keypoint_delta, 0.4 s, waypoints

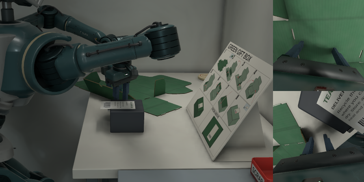R -50 431 1249, -2 99 15, -71 9 -70, 33. L -89 472 1496, 10 99 5, 49 0 -87, 97. Base. Camera 487, 1 30 95, 100 -2 0

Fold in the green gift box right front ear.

R543511524518497521478502482 L500519501502500497497499504 B500500500
